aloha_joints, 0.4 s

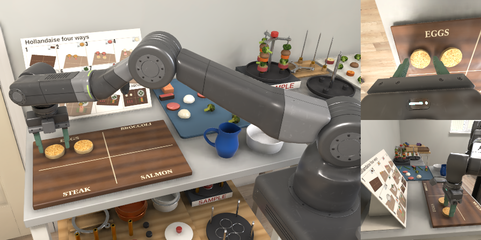R joints -58 81 21 0 78 58, 513 614 49, 0 0 -100, 0 -100 0, 64. Torso joints 517. Base. Camera -384 551 696, 78 -30 -55, -34 -94 3
[-1.020, 1.407, 0.368, 0.002, 1.367, 1.021, 0.58, 0.517, 0.000, 0.000, 0.000]

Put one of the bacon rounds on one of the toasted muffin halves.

[-0.957, 1.267, 0.601, -0.003, 1.273, 1.054, 0.58, 0.517, 0.000, 0.000, 0.000]
